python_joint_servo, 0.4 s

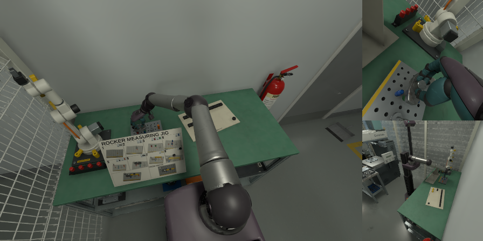R joints 1 89 48 45 -13 50 -85, 642 292 99, 0 2 -100, -7 100 2, 16, tips 15 32 124, 24 62 125, 6 64 125, -10 43 56, -22 41 51. Torso joints 909. Base. Head -11 53. Camera 18 141 927, 59 -12 -80, -20 -98 0
arm.servo_j([0.011, 1.558, 0.830, 0.781, -0.218, 0.864, -1.479])
arm.gripper.move(0.016)
arm.move_thumb(0.015, 0.032, 0.124)
arm.move_index(0.024, 0.062, 0.125)
arm.move_middle(0.006, 0.064, 0.125)
arm.move_ring(-0.010, 0.043, 0.056)
arm.move_little(-0.022, 0.041, 0.051)
torso.move(0.909)
base.move(0.000, 0.000, 0.000)
head.move(-0.200, 0.920)

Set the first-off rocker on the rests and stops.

arm.servo_j([0.003, 1.570, 0.821, 0.767, -0.217, 0.861, -1.463])
arm.gripper.move(0.001)
arm.move_thumb(0.018, 0.054, 0.116)
arm.move_index(0.022, 0.053, 0.122)
arm.move_middle(0.006, 0.053, 0.120)
arm.move_little(-0.021, 0.041, 0.051)
